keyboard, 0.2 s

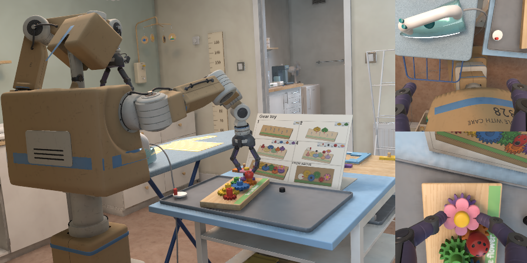R 164 411 1617, 6 99 11, 88 0 -48, 41, tips 0 -28 146, 0 29 146. L -308 76 1565, 0 100 0, 86 0 -51, 126, tips 0 75 146, 0 -74 147. Base. Camera 489, -1 15 99, 100 7 0

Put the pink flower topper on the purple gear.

R> z6 thumb 0 -6 1 index 0 8 1
